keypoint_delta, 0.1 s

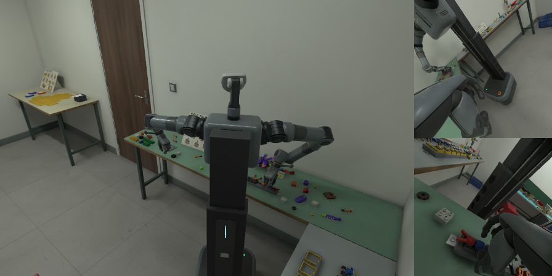R 420 1069 1351, 0 100 -1, -73 -1 -69, 14, tips 17 25 108, 26 67 109, 6 43 71, -13 40 63. L -322 965 1626, 1 100 -2, -70 2 72, 13, tips 17 -26 108, 26 -67 109, 6 -44 74, -13 -40 67. Base. Camera 1889, 0 46 89, 100 0 0

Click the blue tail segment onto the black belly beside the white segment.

R500500500503500503496500497t500499500i499500500m500500502r500500503 L500500500497500503503500497t500501500i500500500m500500499r500500500 B500500500
